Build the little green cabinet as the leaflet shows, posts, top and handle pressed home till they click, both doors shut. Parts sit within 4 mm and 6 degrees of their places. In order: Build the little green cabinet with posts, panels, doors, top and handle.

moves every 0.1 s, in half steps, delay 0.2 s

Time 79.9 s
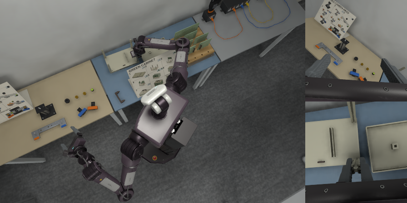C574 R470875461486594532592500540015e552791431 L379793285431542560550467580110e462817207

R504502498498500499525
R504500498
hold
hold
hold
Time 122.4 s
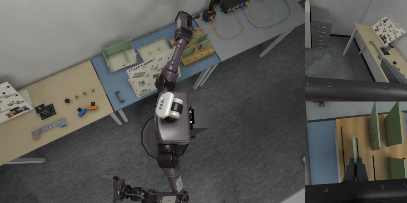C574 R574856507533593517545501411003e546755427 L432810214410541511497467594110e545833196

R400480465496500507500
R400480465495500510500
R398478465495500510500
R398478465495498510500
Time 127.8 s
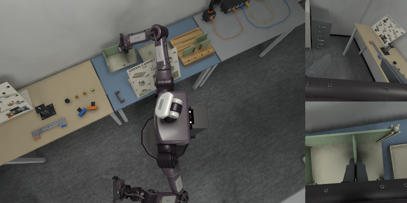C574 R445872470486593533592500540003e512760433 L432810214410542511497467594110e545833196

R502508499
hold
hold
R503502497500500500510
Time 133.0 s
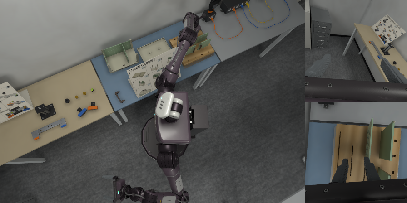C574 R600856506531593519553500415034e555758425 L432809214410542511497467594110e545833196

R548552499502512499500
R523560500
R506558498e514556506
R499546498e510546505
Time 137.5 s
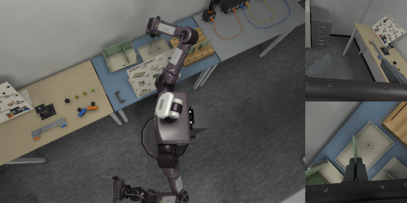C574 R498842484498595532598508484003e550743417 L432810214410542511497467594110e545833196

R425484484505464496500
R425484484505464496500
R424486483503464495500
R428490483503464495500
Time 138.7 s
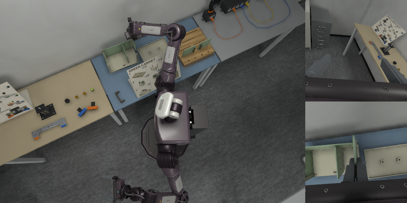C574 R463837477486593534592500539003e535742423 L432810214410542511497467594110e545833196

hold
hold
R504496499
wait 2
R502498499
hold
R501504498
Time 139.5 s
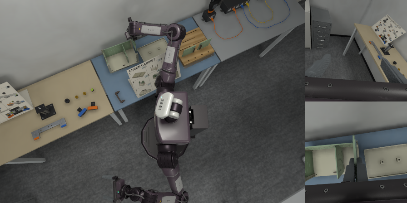C574 R463837478486593534592500539003e535742423 L432810214410542511497467594110e545833196

R501514498
R501524498
R502530499
R502538499
R502548499
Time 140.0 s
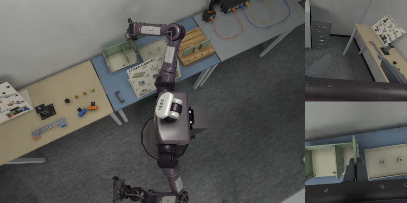C574 R463842477486593534592500539003e534744425 L432810214410542511497467594110e545833196

R504560499
R503570497
R501572498
R502570499
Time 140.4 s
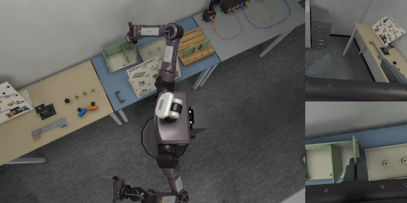C574 R463853478486593534592500539003e531750429 L432810214410542511497467594110e545833196

R502562499
R503550497
R501536498
R501526498
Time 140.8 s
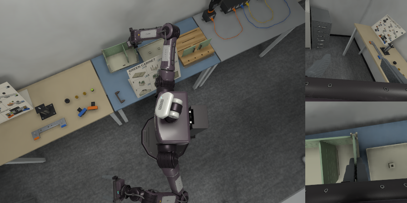C574 R463869478486593534592500539003e527757433 L432810214410542511497467594110e545833196

R504516499
R504506499
hold
hold
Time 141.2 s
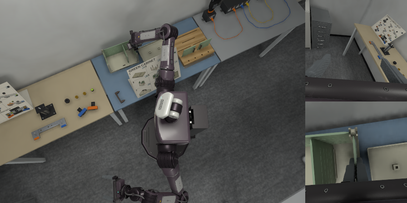C574 R463874478486593534592500539003e526760434 L432810214410542511497467594110e545833196

hold
R502498499
hold
hold
hold
R502498499500500500531
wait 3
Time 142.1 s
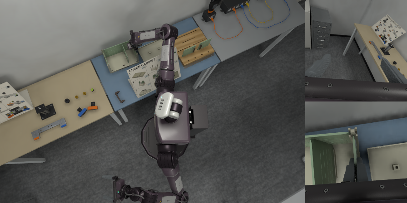C574 R463874478486593534592500539003e526760434 L432810214410542511497467594110e545833196

hold
hold
hold
hold
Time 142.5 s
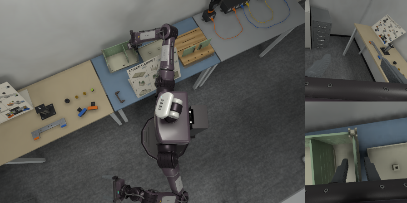C574 R463874478486593534592500539034e526760434 L432810214410542511497467594110e545833196

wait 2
R501476498500500500497
R505452496
R517426501501506502500
R534418503500514500500
R559434508500524500500
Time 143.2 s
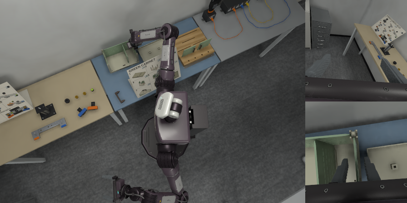C574 R464867478486593534592500539034e529754431 L432810215410542511497467594110e545833196

R577460513498532501500
R588482516498536501500
R590494517498536501500
R589498514498536501500
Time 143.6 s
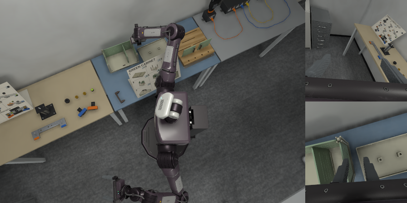C574 R477855480492593536598500520031e537746425 L432810214410542511497467594110e545833196

R589498514498536501500
R591498513500538500500
R592498515500538500500
R592498515500536500500
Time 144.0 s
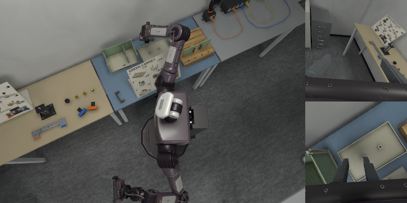C574 R497855484502594535600501492031e543744421 L432810214410542511497467594110e545833196

R589500514498536501500
R589500512498538501500
R591498513500538500500
R591498513499538498500
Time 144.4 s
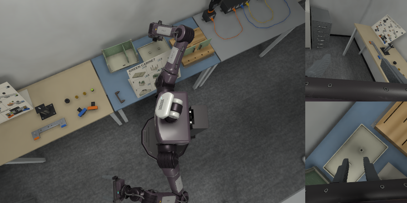C574 R516855487511594533593501464031e547743419 L432810214410542511497467594110e544833196

R591498511498536501500
R590500507498536501500
R593498504500538500500
R596498495500538500500
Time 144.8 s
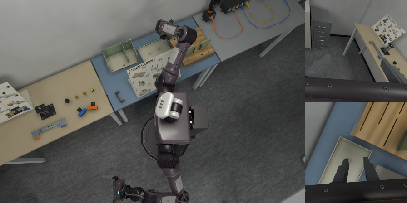C574 R536855490519594527580501439031e551744418 L432810214410542511497467594110e544833196

R602498485498536501500
R601498468498532501500
R597498455500528500500e539496470
R583502442500522500500e528486467
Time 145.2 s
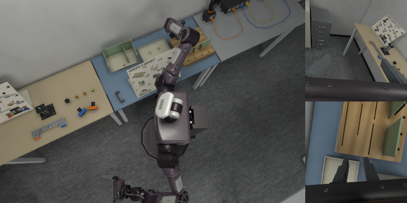C574 R557855488526595520560501420031e556744415 L432810214410542511497467594110e544833196

R569510438500516500500e475462480
R549528448499510498500e447466503
R531548464499506498500e457494523
R515562481e467516537
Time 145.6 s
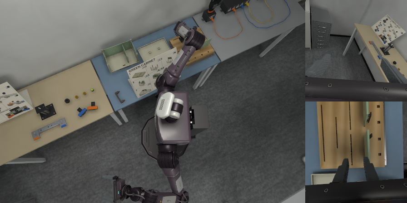C574 R575857476529594516547501411031e554738411 L433809214410541511497467594110e545833196

R507564494e474528541
R502552499e489530532
R502536499
R502518499
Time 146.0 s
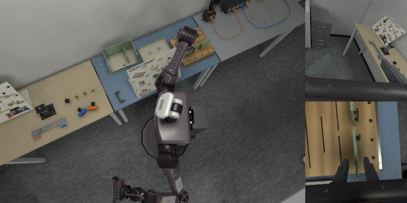C574 R578870473529594515545500411031e549743419 L432810214410542511497467594110e544833195

hold
R499498498
hold
hold
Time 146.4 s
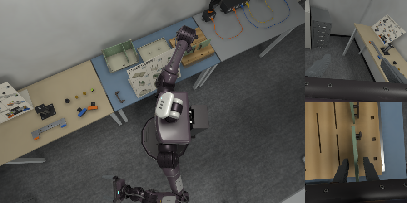C574 R578874473529594515545500411031e549745420 L432810214410542511497467594110e544833196

hold
hold
R499500498
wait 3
R500498500500502500469
hold
hold
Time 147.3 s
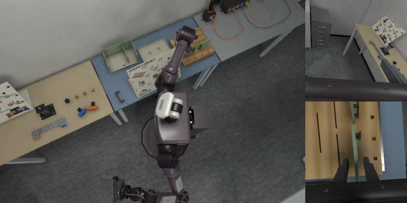C574 R578874473529594515545500411031e549745420 L432810214410542511497467594110e544833196

hold
hold
hold
hold
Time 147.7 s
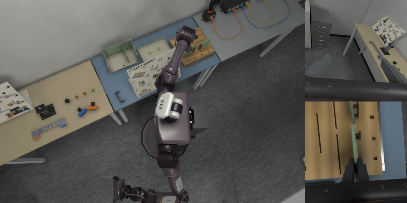C574 R578874473530594515544500410006e549745420 L432810214410542511497467594110e544833196

hold
R499476498
R500450500
R496432501e481456470
R490428507e475456472
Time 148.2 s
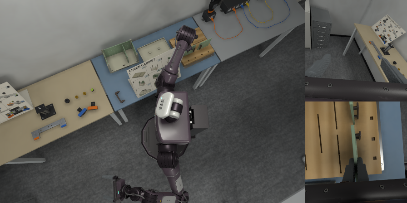C574 R577867473530594514544499410005e548742418 L432809215410542511497467594110e544833196

R468444526
R444466545
R423488552
R411500545
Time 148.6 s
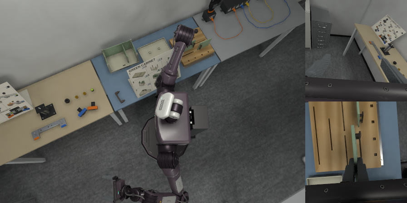C574 R568856480530594515544500410005e543736415 L432810214410542511497467594110e545833196

R400506523
R396504501501502502500
R399502482501504502500
R401502468500504500500
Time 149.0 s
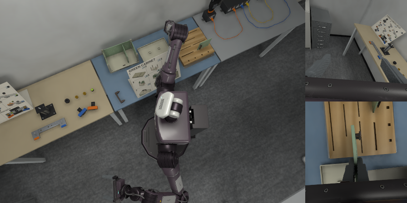C574 R549857484529595514544500410005e536738419 L432810215410542511497467594110e545833196

R401504460
R404506455500504500500
R406506455
R406504455500504500500
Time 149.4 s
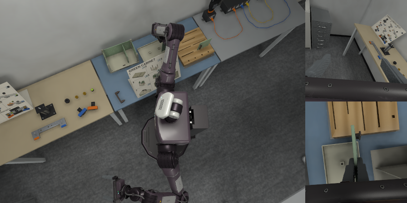C574 R527858476530594514541500409005e531738420 L432810214410542511497467594110e545833196

R405502453
R407504452500504500500
R407504454
R407504454498504501500e459522518
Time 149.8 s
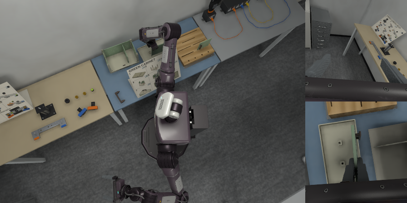C574 R503860465531594513538500408005e526741423 L432810214410542511497467594110e545833196

R405504453
R405504453500504500500
R406504455
R406504455501504502500e441534511
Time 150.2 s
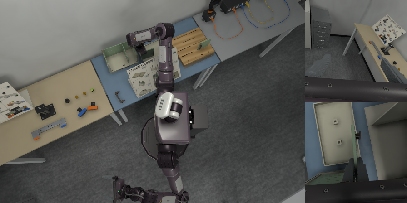C574 R482861455531594512536500407005e516747427 L432810214410542511497467594110e545833196

R406504455e432528503
R405502453500502500500e423522493
R405502453500504500500e415516481
R405504453499504502500e414510469
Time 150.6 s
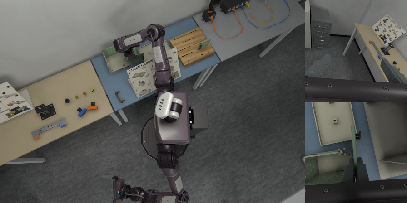C574 R461862445532594512533500406005e501753428 L432810214410542511497467594110e545833196

R405504453499502502500
R407502454501502502500
R419502459501502502500
R434502465498502501500
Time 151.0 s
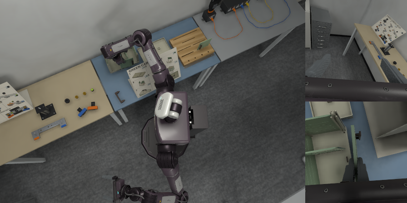C574 R442863436532594511531501405005e483755420 L432810214410542511497467594110e545833196

R453500476
R471500486
R488498495501500502500
R499498498
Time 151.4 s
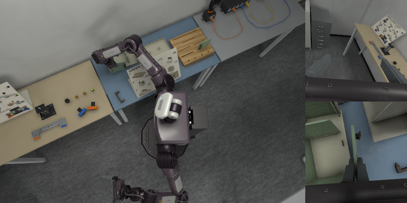C574 R430864430532594510530500405005e473758413 L432810214410542511497467594110e545833196

hold
hold
hold
hold
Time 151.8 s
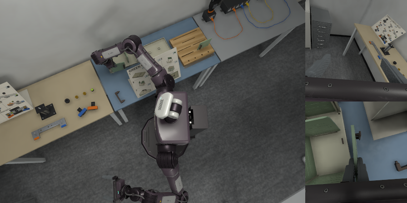C574 R430863430531594510530500405005e473758413 L432810214410542511497467594110e545833196

R494500521
R486502539
R484506538
R486512529
R492516515
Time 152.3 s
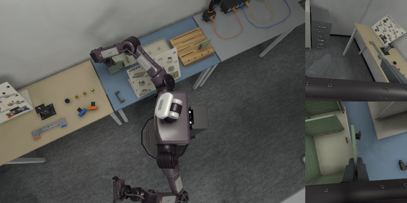C574 R427864436532594510530500405005e470760411 L432810214410542511497467594110e545833196

R499520504
R502520499
R504516499
R504508499
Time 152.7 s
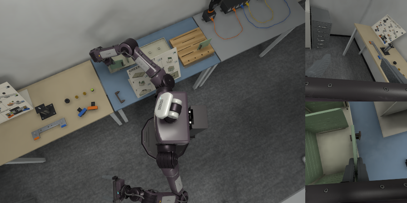C574 R426869438531594510530500405005e468764411 L432810214410542511497467594110e545833196

hold
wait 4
R502498501
hold
hold
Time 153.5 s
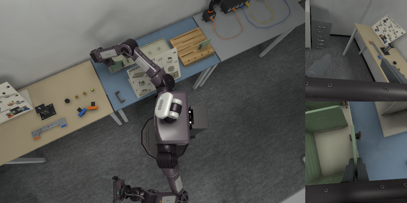C574 R426870438531594510530500405005e468765411 L432810214410542511497467594110e545833196

R502502501502498499500
R502508501502494499500
R501510504500490500500
R501510504500490500500
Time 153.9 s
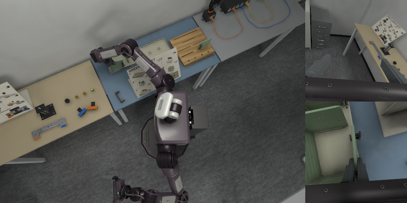C574 R426871438531594511531500405005e467765411 L432810214410542511497467594110e545833196

R501510504500492500500
R502508501502494501500
R502504501502496501500
hold
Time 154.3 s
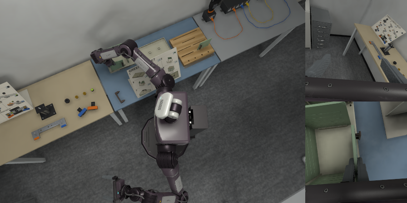C574 R426873439531594512538500407005e467766411 L432810214410542511497467594110e545833196

hold
R502500501500500500500
R502500501500500500527
hold
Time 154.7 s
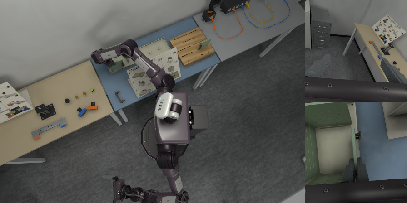C574 R426873439530594513539500408005e467766411 L432810214410542511497467594110e545833196

hold
hold
hold
hold
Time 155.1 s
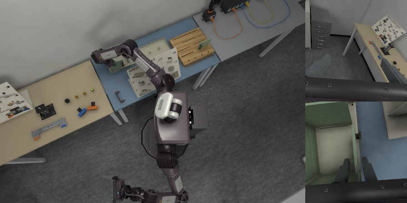C574 R426874439530594513539500408032e467766411 L432810214410542511497467594110e545833196

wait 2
R502476499
R504450501
R516428506
R536420517
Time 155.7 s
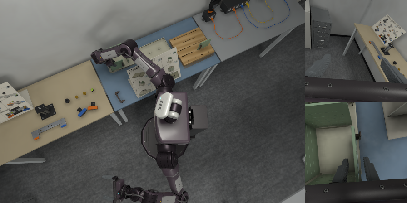C574 R426869439530594513539500408032e468763411 L432810214410542511497467594110e545833196

R563436530
R585460542
R596482549499498498500
R596494549
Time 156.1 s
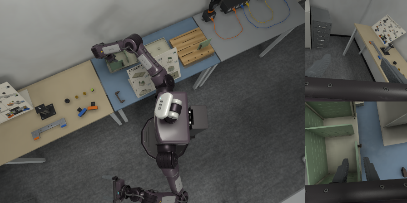C574 R436856444530595513539501408032e481753417 L432810214410542511497467594110e545833196

R596498549
R597498547e572490527
R597498547
R597498547
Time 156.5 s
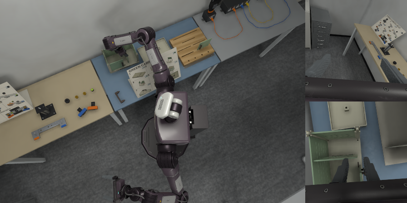C574 R456855455530594513540500408032e499750425 L432810214410542511497467594110e545833196

R599498546501498498500
R599498546
R598498544e548478492
R598498544e542476488
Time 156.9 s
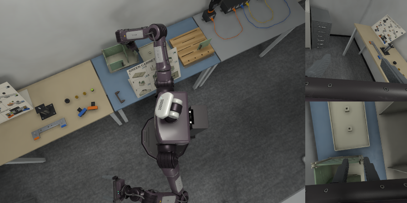C574 R480855467531594514541500409032e514748428 L432810214410542511497467594110e545833196

R600498542
R601498539502498499500
R602498535
R603496532
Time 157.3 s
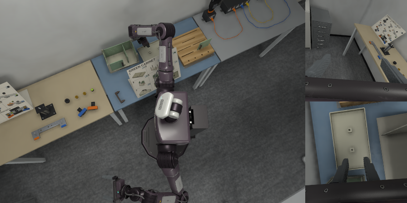C574 R499855476531594514541500409032e523743425 L432810214410542511497467594110e545833196

R605496530
R604498528
R605498524500498500500
R606498521
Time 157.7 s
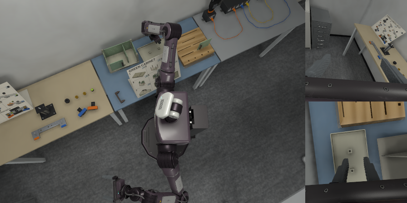C574 R521855483531594514542500409032e531741422 L432810214410542511497467594110e545833196

R608498519
R606498515
R606498513
R607496510502498499500
